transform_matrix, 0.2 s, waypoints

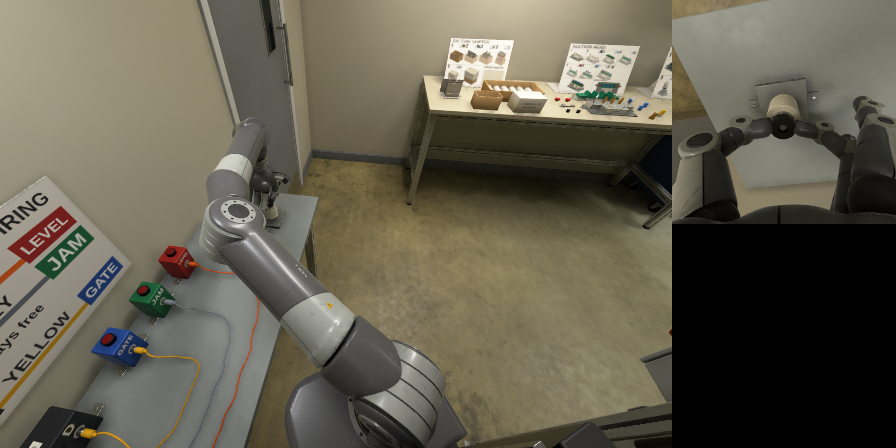R 772 66 80, 0 0 -100, -72 69 0, 25, tips 0 -26 157, 30 98 175, 0 22 159, -30 98 175. Base. Camera 14 125 750, 63 -27 -73, -40 -92 0
matrix: -0.689 -0.725 0.000 0.772 -0.725 0.689 -0.003 0.066 0.002 -0.001 -1.000 0.080; gripper: 0.025; thumb: 0.000 -0.026 0.157; index: 0.030 0.098 0.175; middle: 0.000 0.022 0.159; ring: -0.030 0.098 0.175
base: 0.000 0.000 0.000

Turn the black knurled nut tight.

matrix: -0.697 -0.717 0.001 0.772 -0.717 0.697 -0.003 0.066 0.001 -0.002 -1.000 0.081; thumb: 0.000 -0.028 0.157; middle: 0.000 0.023 0.160; ring: -0.030 0.098 0.176
base: 0.001 0.000 0.000
